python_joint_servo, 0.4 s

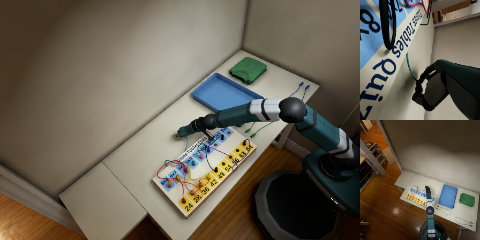R joints 47 46 81 3 -50, 549 -546 34, -9 -58 -81, 99 -15 0, 2, tips 17 35 106, 20 58 107, 6 45 63. Torso joints 486. Base. Camera 826 134 1098, -22 -57 -79, -89 46 -8
arm.servo_j([0.818, 0.809, 1.412, 0.052, -0.880])
arm.gripper.move(0.002)
arm.move_thumb(0.017, 0.035, 0.106)
arm.move_index(0.020, 0.058, 0.107)
arm.move_middle(0.006, 0.045, 0.063)
torso.move(0.486)
base.move(0.000, 0.000, 0.000)

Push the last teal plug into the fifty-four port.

arm.servo_j([0.819, 0.720, 1.407, 0.138, -0.814])
arm.gripper.move(0.000)
arm.move_thumb(0.020, 0.051, 0.096)
arm.move_index(0.021, 0.043, 0.098)
